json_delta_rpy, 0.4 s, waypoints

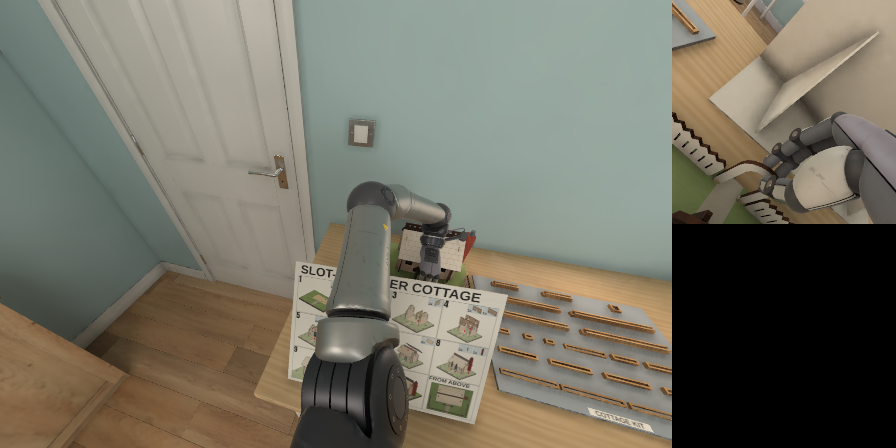R -80 -524 90, -3 6 -100, 4 100 6, 5, tips 12 30 104, 20 47 105, 5 48 105, -8 36 47. Base. Head -75 40. Camera 72 -85 641, 20 -74 -64, -96 -27 0

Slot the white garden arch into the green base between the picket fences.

{"arm": {"position": {"x": -0.6, "y": -1.1, "z": 13.2}, "grip": 0.18, "thumb": {"thumb_x": 0.0, "thumb_y": -4.0, "thumb_z": 0.0}, "index": {"index_x": 0.0, "index_y": 5.9, "index_z": 0.0}, "middle": {"middle_x": -0.1, "middle_y": 3.8, "middle_z": 0.0}, "ring": {"ring_x": 0.0, "ring_y": -2.2, "ring_z": 6.2}}, "base": {"forward": 0.7, "left": 0.0, "turn_left": 0.0}, "head": {"pan": 0.1, "tilt": 0.0}}
